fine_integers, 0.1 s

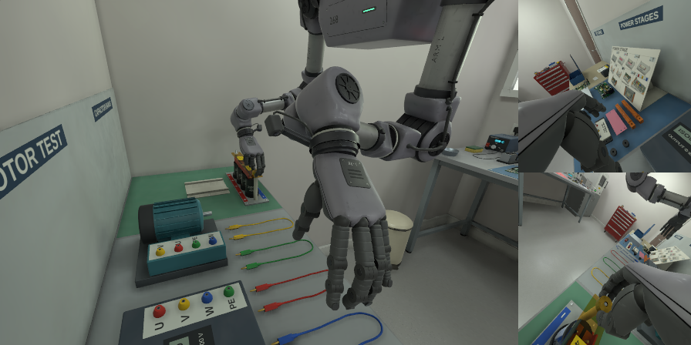R 212 -281 134, 0 0 -100, -14 99 0, 21, tips 13 35 122, 23 70 125, 5 71 125, -12 41 57, -27 39 52. L 356 349 275, 20 -1 -98, -9 -100 -1, 96, tips 15 12 123, 26 -105 124, 5 -106 125, -16 -106 122, -40 -102 103. Base. Camera 516 551 499, -33 -86 -39, -94 35 2
21180,-28133,13379,2145,-31325,-71,2075,1291,3481,12182,2254,6995,12501,500,7117,12524,-1162,4131,5654,-2742,3872,5231,35591,34947,27526,-31196,1424,-3131,9600,1503,1198,12309,2592,-10542,12444,500,-10619,12530,-1612,-10634,12168,-3972,-10202,10318,0,0,0

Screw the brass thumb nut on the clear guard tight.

21114,-28447,13379,-732,-31464,8,495,2015,5687,11282,2165,5396,12077,500,5409,11952,-1161,4328,5570,-2719,3881,5219,35634,34864,27517,-31193,1421,-3142,9600,1500,1195,12310,2592,-10540,12445,500,-10616,12531,-1612,-10634,12168,-3972,-10201,10319,-6,7,0
